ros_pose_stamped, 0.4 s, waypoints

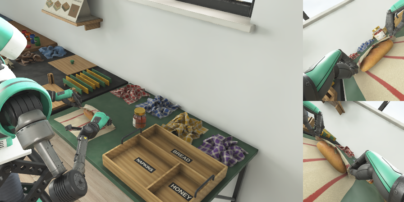R 458 -77 44, 57 29 -77, 67 37 64, 0, tips 14 44 124, 21 51 126, 6 45 125, -12 47 122, -28 49 109. L 462 148 46, 57 -29 -77, -68 36 -64, 0, tips 16 -42 125, 23 -51 126, 4 -50 126, -12 -47 122, -28 -49 110. Base. Camera -212 -1034 888, 62 58 -52, 70 -71 5
right_pose: {position: {x: 0.4585, y: -0.0771, z: 0.0438}, orientation: {x: 0.482, y: 0.807, z: 0.289, w: 0.179}}
right_gripper: {position: 0.0000}
right_thumb: {thumb_x: 0.0144, thumb_y: 0.0442, thumb_z: 0.1238}
right_index: {index_x: 0.0211, index_y: 0.0514, index_z: 0.1260}
right_middle: {middle_x: 0.0060, middle_y: 0.0449, middle_z: 0.1247}
right_ring: {ring_x: -0.0125, ring_y: 0.0467, ring_z: 0.1216}
right_little: {little_x: -0.0276, little_y: 0.0489, little_z: 0.1094}
left_pose: {position: {x: 0.4616, y: 0.1482, z: 0.0457}, orientation: {x: -0.484, y: 0.807, z: -0.288, w: 0.178}}
left_gripper: {position: 0.0000}
left_thumb: {thumb_x: 0.0158, thumb_y: -0.0415, thumb_z: 0.1251}
left_index: {index_x: 0.0228, index_y: -0.0515, index_z: 0.1261}
left_middle: {middle_x: 0.0044, middle_y: -0.0501, middle_z: 0.1262}
left_ring: {ring_x: -0.0124, ring_y: -0.0469, ring_z: 0.1219}
left_little: {little_x: -0.0279, little_y: -0.0489, little_z: 0.1096}
base: {forward: 0.0000, left: 0.0000, turn_left: 0.000}

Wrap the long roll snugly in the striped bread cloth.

right_pose: {position: {x: 0.4585, y: -0.0771, z: 0.0418}, orientation: {x: 0.482, y: 0.807, z: 0.290, w: 0.179}}
right_gripper: {position: 0.0003}
right_thumb: {thumb_x: 0.0185, thumb_y: 0.0707, thumb_z: 0.1105}
right_index: {index_x: 0.0193, index_y: 0.0328, index_z: 0.1178}
right_middle: {middle_x: 0.0050, middle_y: 0.0388, middle_z: 0.1217}
right_little: {little_x: -0.0275, little_y: 0.0489, little_z: 0.1094}
left_pose: {position: {x: 0.4616, y: 0.1482, z: 0.0437}, orientation: {x: -0.484, y: 0.806, z: -0.289, w: 0.179}}
left_thumb: {thumb_x: 0.0189, thumb_y: -0.0726, thumb_z: 0.1097}
left_index: {index_x: 0.0191, index_y: -0.0340, index_z: 0.1181}
left_middle: {middle_x: 0.0049, middle_y: -0.0410, middle_z: 0.1215}
left_little: {little_x: -0.0278, little_y: -0.0496, little_z: 0.1095}
base: {forward: 0.0006, left: 0.0004, turn_left: 0.000}
